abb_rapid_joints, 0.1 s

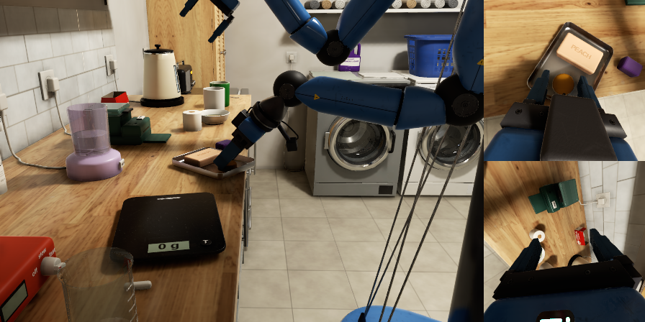R joints 2 30 112 0 -100 94, 667 -236 319, 67 -2 -74, 74 -9 67, 94. L joints -17 2 96 0 -56 0, 574 62 32, 64 -19 -75, -29 -96 0, 57. Torso joints 800. Camera 504 965 338, 4 -94 -33, -100 -4 -1
T_ROB_R: MoveAbsJ [1.9,29.9,112.0,-0.1,-99.8,93.7], vmax, fine, tool0;
T_ROB_R: g_MoveTo 94.0;
T_ROB_L: MoveAbsJ [-17.4,1.9,95.8,-0.4,-56.0,0.3], vmax, fine, tool0;
T_ROB_L: g_MoveTo 57.3;
Set_torso [799.8];

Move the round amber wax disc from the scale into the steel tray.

T_ROB_R: MoveAbsJ [1.9,29.9,112.1,-0.1,-99.9,93.7], vmax, fine, tool0;
T_ROB_L: MoveAbsJ [-17.5,1.3,101.3,-0.4,-60.8,0.4], vmax, fine, tool0;
T_ROB_L: g_MoveTo 64.3;
